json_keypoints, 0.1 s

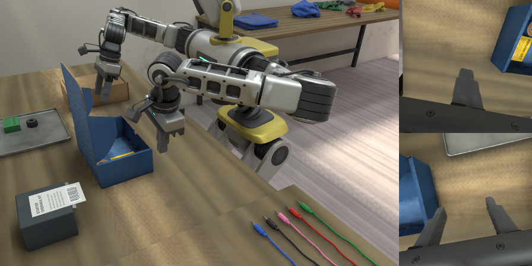R 407 -197 130, 35 0 -94, 0 -100 -1, 63. L 393 246 162, 0 -18 -98, 0 -98 18, 0. Base. Camera 680 871 607, -46 -73 -51, -85 53 1
{"right": {"points": [365.6, -197.7, 242.3, 407.0, -155.7, 129.9, 407.0, -238.4, 129.5]}, "left": {"points": [392.6, 267.0, 280.3, 392.7, 235.8, 164.0, 392.7, 255.5, 160.4]}, "base": [0.0, 0.0, 0.000]}

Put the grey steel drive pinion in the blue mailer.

{"right": {"points": [407.1, -230.9, 241.7, 446.6, -189.2, 128.2, 446.6, -273.4, 128.5]}, "left": {"points": [392.9, 267.2, 279.6, 392.8, 236.0, 163.3, 392.8, 255.7, 159.8]}}
